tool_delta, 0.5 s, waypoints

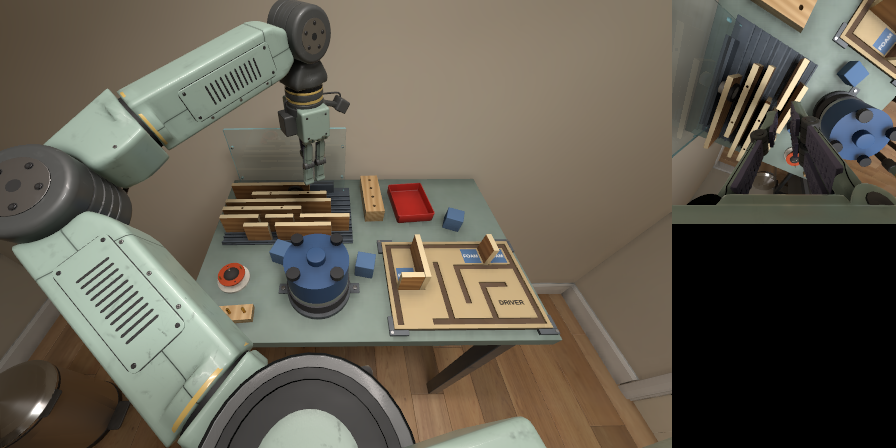R -53 347 455, 0 100 0, 50 0 -87, 16. Base. Head -14 49. Camera 543, 0 75 66, 100 0 0

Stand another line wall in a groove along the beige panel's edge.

R448421556500501544500 B500500500 E500500
